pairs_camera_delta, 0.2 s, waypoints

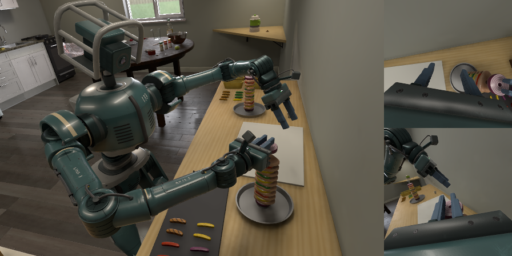R 230 37 743, 72 -37 59, 69 31 -65, 14. L 335 -24 836, 48 87 9, -65 42 -63, 63. Base. Camera 704, -9 -86 -50

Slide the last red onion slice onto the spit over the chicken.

R: position x=+13 y=+8 z=+17 rotation rx=+0.0 ry=+0.2 rz=+0.1 | L: position x=+20 y=-8 z=+50 rotation rx=-1.1 ry=-4.7 rz=-3.7 | base forward=+0 left=+0 turn_left=+0.0
